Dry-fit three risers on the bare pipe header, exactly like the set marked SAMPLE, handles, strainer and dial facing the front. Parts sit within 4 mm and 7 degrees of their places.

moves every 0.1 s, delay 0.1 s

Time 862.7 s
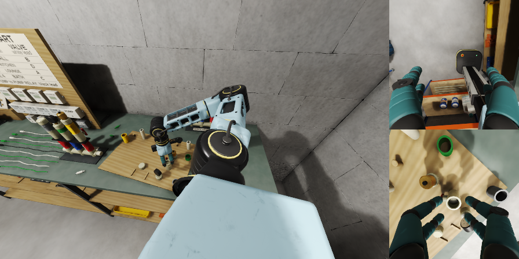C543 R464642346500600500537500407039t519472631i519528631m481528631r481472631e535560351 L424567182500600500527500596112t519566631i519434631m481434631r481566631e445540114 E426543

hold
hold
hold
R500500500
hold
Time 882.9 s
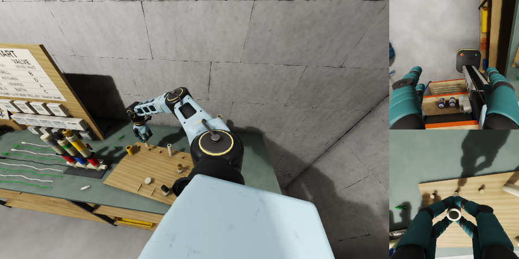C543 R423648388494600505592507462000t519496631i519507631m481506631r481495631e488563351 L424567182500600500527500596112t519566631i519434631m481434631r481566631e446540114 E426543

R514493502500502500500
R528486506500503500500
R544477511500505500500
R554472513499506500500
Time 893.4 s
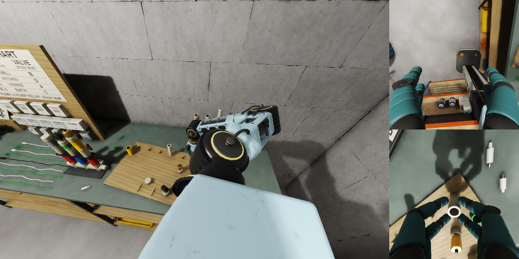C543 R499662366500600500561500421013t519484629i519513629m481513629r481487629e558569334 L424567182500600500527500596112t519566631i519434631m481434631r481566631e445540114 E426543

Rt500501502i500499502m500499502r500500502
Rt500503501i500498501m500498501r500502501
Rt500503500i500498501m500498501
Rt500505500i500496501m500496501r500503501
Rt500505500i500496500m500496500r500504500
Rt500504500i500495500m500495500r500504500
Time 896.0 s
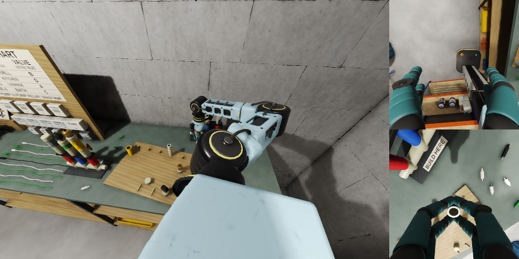C543 R506636383500600500555500416000t519494631i519505631m481504631r481494631e561566332 L424567182500600500527500596112t519566631i519434631m481434631r481566631e445540114 E426543

R519452552500507500500e485493516
R519452551500507500500e481491519
R519452551501507500500e477489522
R519453552501506500500e472486524
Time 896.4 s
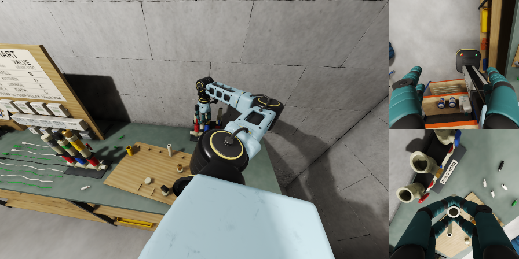C543 R512620401499600499548500412000t519494631i519505631m481504631r481494631e556564337 L424567182500600500527500596112t519566631i519434631m481434631r481566631e445540114 E426543

R519456551501506500500e467485525
R516470543501505499500e467489522
R512487532501504499500
R508498519
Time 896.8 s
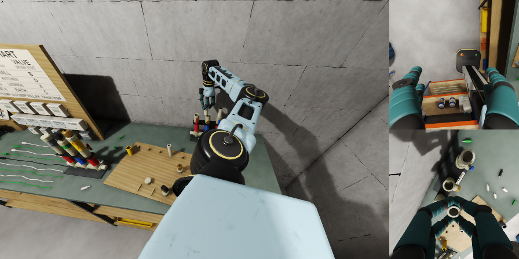C543 R518607417498600499542500409000t519494631i519505631m481504631r481494631e546559345 L424567182500600500527500596112t519566631i519434631m481434631r481566631e445540114 E426543

hold
hold
hold
hold
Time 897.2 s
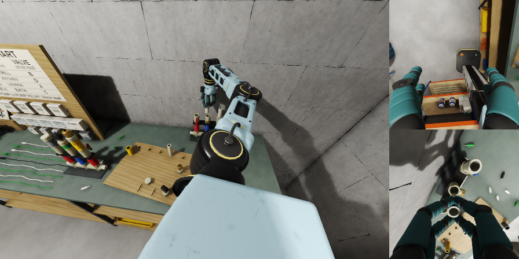C543 R519607420499600499541500409000t519494631i519505631m481504631r481494631e542558347 L424567182500600500527500596112t519566631i519434631m481434631r481566631e445540114 E426543

hold
hold
R500499499
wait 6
R506504499
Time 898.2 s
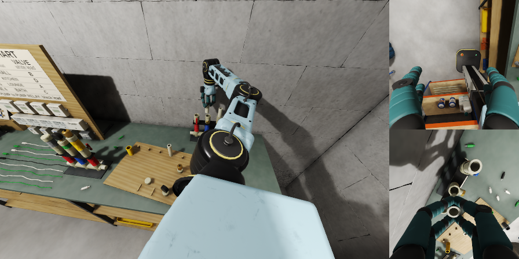C543 R519607421499600500541500409000t519494631i519505631m481504631r481494631e541558347 L424567182500600500527500596112t519566631i519434631m481434631r481566631e445540114 E426543

R510509501501501501500
R510512501
R507512500
R503510499
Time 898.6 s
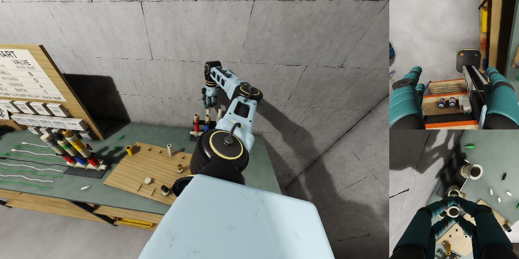C543 R522610421499600500540501408000t519494631i519505631m481504631r481494631e542559347 L424567182500600500527500596112t519566631i519434631m481434631r481566631e445540114 E426543

R501510499
R500510498
R500511498
R501513498
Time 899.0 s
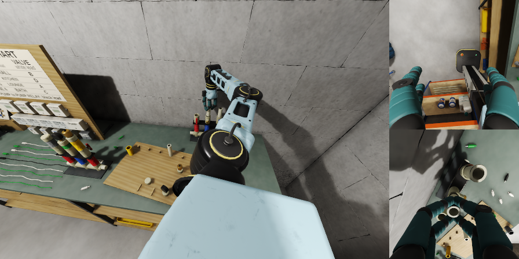C543 R522614421498600500540501408000t519494631i519505631m481504631r481494631e542559347 L424567182500600500527500596112t519566631i519434631m481434631r481566631e445540114 E426543

R501514499
R501510499
hold
hold
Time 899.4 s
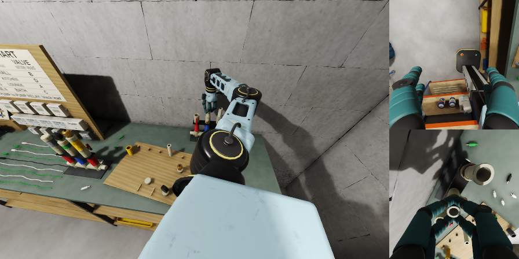C543 R522619421498600500540501408000t519494631i519505631m481504631r481494631e542560347 L424567182500600500527500596112t519566631i519434631m481434631r481566631e445540114 E426543

hold
Rt500510495i500483491
Rt500505497i500489494m500490494r500510494
Rt500496499i500502498m500502498r500499498
Rt500490500i500510500m500511500r500491500
Rt500490500i500511500m500511500r500490500
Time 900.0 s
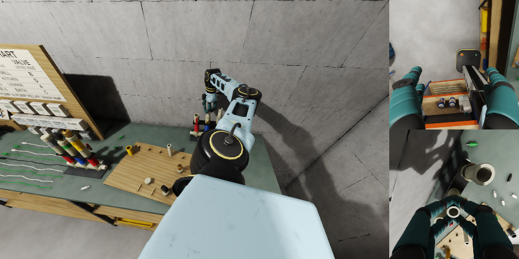C543 R522619421498600501540501408000t519492630i519506630m481506630r481492630e542560347 L424567182500600500527500596112t519566631i519434631m481434631r481566631e445540114 E426543

Rt500493501r500492501
hold
hold
hold
hold
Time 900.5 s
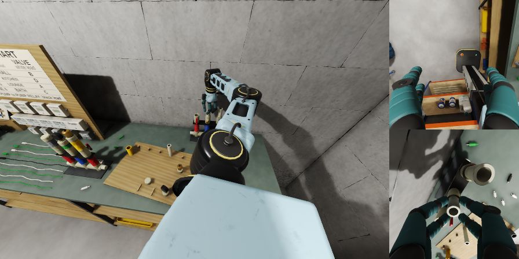C543 R522619421498600501540501408016t519483631i519516631m481516631r481484631e542560347 L424567182500600500527500596112t519566631i519434631m481434631r481566631e445540114 E426543

R500485498
R498473497t500494500i500506500m500507500r500494500
R486471488i500507500r500493500
R471481477e510503495
R459498468
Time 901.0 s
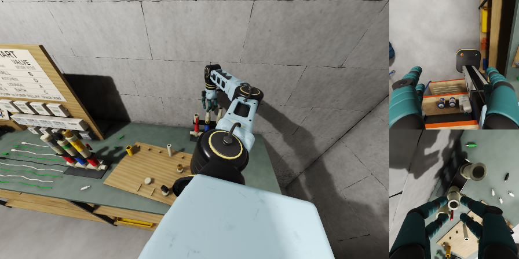C543 R521613420498600501540501408025t519479631i519520631m481520631r481480631e543559346 L424567182500600500527500596112t519566631i519434631m481434631r481566631e445540114 E426543

R452512464t500499500
R450522462499501500500
R449525461
R449526461e496505502
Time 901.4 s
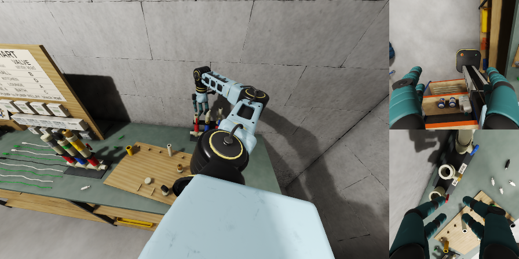C543 R506614410499600501540502408030t519477631i519523631m481523631r481477631e547560344 L424567182500600500527500596112t519566631i519434631m481434631r481566631e445540114 E426543

R449526461
R449526461
R449527460499501500500
R448527460
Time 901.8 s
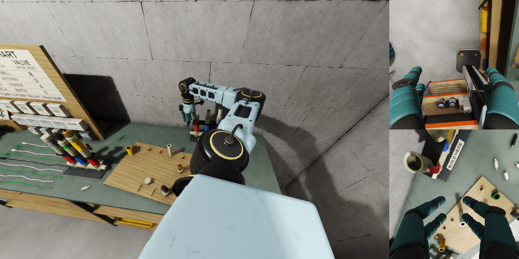C543 R489624398500600501539501408030t519477631i519523631m481523631r481477631e545561345 L424567182500600500527500596112t519566631i519434631m481434631r481566631e445540114 E426543

R449527461
R450527462
R453529463
R463530471
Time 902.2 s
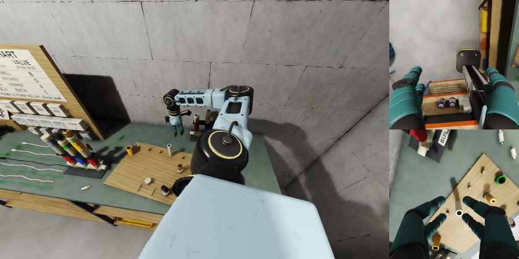C543 R472633385500600500538500408030t519477631i519523631m481523631r481477631e537559350 L424567182500600500527500596112t519566631i519434631m481434631r481566631e446540114 E426543

R475530479
R487521489
R496512494
R500503498500501501500
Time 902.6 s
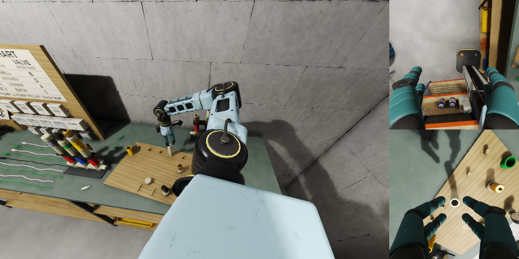C543 R461643377500600500538500408030t519477631i519523631m481523631r481477631e528558353 L424567182500600500527500596112t519566631i519434631m481434631r481566631e446540114 E426543

hold
hold
hold
R500507499t500505500i500495500m500495500r500505500
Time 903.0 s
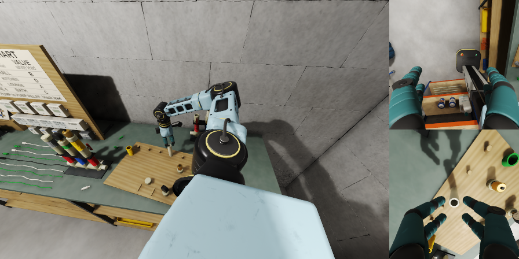C543 R461644377499600500538500407030t519477631i519523631m481523631r481477631e527558353 L424567182500600500527500596112t519566631i519434631m481434631r481566631e446540114 E426543

R500514499500500499500
R500519498t500505500r500505500
R500520499r500503499
R501520499t500505499i500492498m500492498r500508498
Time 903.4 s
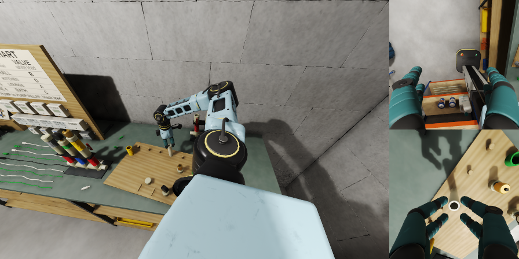C543 R461648377500600500538500407020t519482631i519519631m481519631r481482631e525558353 L424567182500600500527500596112t519566631i519434631m481434631r481566631e446540114 E426543

R501518499t500502499i500497499m500497499r500503499
R501512499t500499500i500500501m500500501r500500501
Ri500502501
Rm500502501
